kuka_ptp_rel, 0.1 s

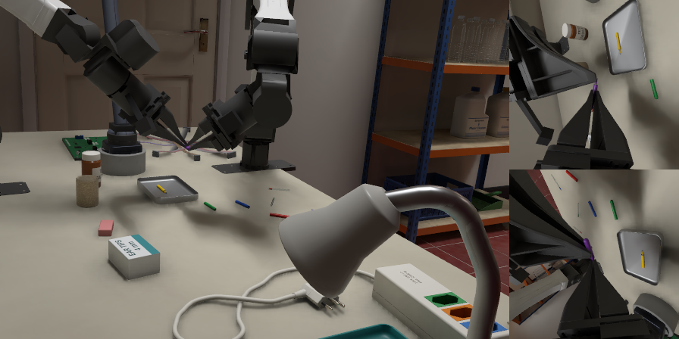R joints 55 -12 133 18 62 -108, 239 34 116, -6 75 -66, -13 -66 -74, 2. L joints 29 24 90 74 40 -10, 266 41 118, -46 -62 -64, 37 52 -77, 5. Camera 1100 -347 339, -82 51 -27, 51 86 7

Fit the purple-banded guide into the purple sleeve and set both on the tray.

R: GRIP(16.6)
L: GRIP(0.0)
